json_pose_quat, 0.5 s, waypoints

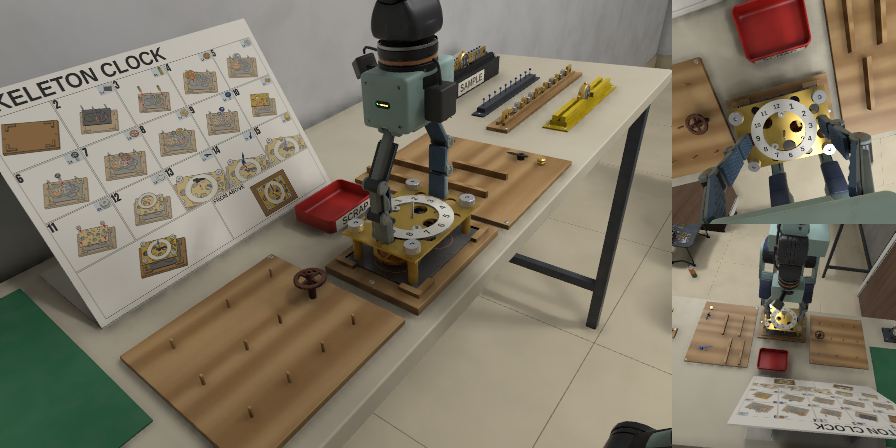R 443 -2 62, 0 0 -100, -1 -100 0, 110. Base. Camera 130 451 396, 60 -60 -53, -75 -65 -11
{"arm": {"position": [0.443, -0.002, 0.062], "rotation": [0.000, 1.000, -0.004, 0.000], "gripper": 0.110}, "base": [0.000, 0.000, 0.000]}

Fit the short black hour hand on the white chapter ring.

{"arm": {"position": [0.444, -0.020, 0.108], "rotation": [-0.002, 1.000, -0.005, -0.002], "gripper": 0.065}}
